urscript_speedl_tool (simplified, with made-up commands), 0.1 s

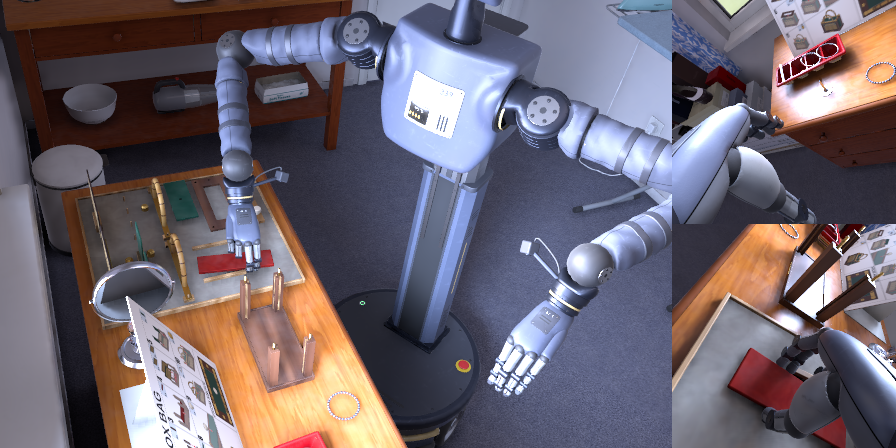R -97 1179 1181, 0 100 0, 23 0 -97, 49, tips 15 14 125, 24 79 125, 6 79 125, -10 40 63, -21 39 57. L 408 979 758, 0 100 0, 73 0 68, 96, tips 15 12 123, 21 -106 124, 4 -106 125, -13 -107 122, -28 -104 102. Base. Camera 1202, 6 67 74, 100 -9 0

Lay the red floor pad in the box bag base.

right: speedl(in_tool([0.000, -0.002, -0.011, 0.00, 0.00, 0.00]), a=5)
right: rq_move(166)
right: set_thumb([-0.007, 0.018, -0.001])
right: set_index([-0.008, -0.020, 0.006])
right: set_middle([0.003, -0.022, -0.002])
right: set_ring([0.000, -0.001, -0.012])
right: set_little([0.000, 0.000, 0.000])
left: speedl(in_tool([0.000, 0.000, 0.000, 0.00, 0.00, 0.00]), a=5)
left: rq_move(0)
left: set_thumb([0.000, 0.000, 0.000])
left: set_index([0.000, 0.000, 0.000])
left: set_middle([0.000, 0.000, 0.000])
left: set_ring([0.000, 0.000, 0.000])
left: set_little([0.000, 0.000, 0.000])
set_base([0.000, 0.000, 0.00])
